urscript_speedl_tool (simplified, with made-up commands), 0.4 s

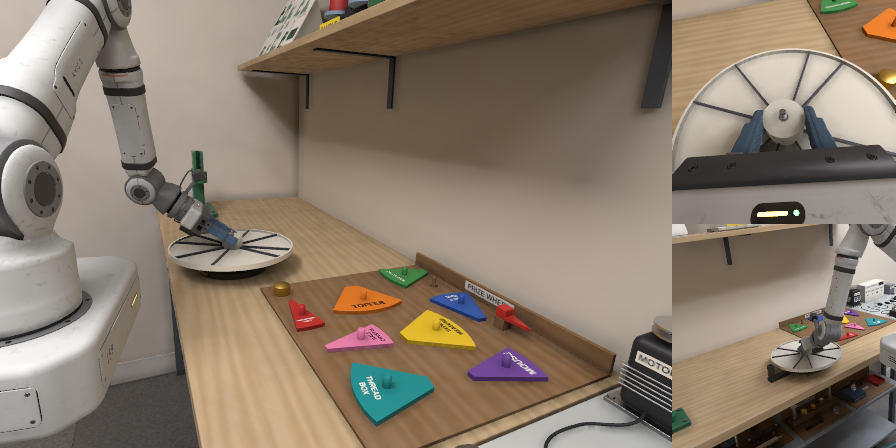R -247 294 941, 78 58 23, 28 0 -96, 47. Camera 374, 1 26 97, 100 -3 0

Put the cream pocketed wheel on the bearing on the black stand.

speedl(in_tool([-0.001, 0.000, 0.001, 0.00, -0.01, 0.00]), a=5)
rq_move(98)
